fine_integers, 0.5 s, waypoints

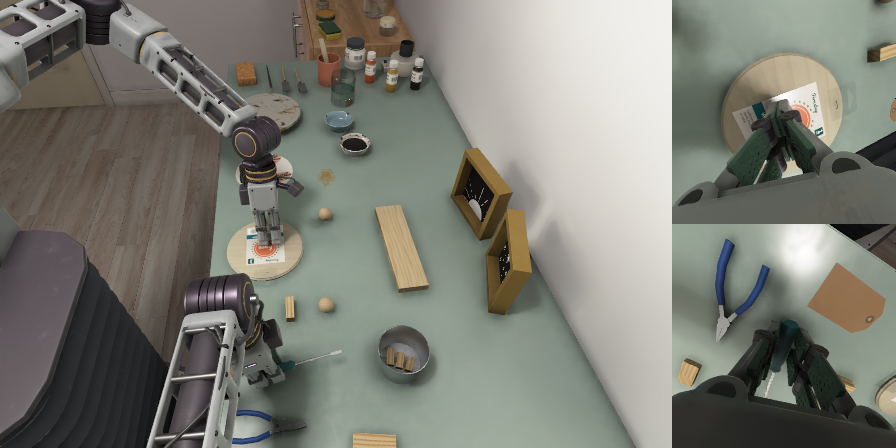R 452 -6 44, 14 1 -99, -15 99 -1, 20. L 462 304 25, 0 -30 -95, 0 -95 30, 0. Camera 524 -299 745, 9 65 -75, 99 -13 2
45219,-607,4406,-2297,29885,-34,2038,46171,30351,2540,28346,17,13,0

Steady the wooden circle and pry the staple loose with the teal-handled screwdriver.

45197,-829,2006,-1784,30006,176,0,46172,30341,1140,28314,-118,47,41
